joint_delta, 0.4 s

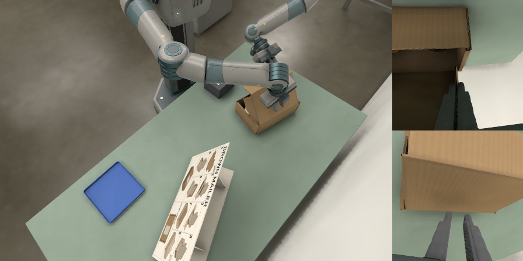R joints 91 9 -93 62 104 -72 50, 733 67 151, 0 34 -94, -1 94 34, 22. L joints 90 37 -124 134 3 -96 124, 629 192 132, 91 7 -40, -12 99 -9, 2. Torso joints 692. Base. Camera 1050 -484 1000, -42 21 -88, 52 85 -5

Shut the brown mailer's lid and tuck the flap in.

R489501499520493510518500 L501501501498505505500498 B500500500
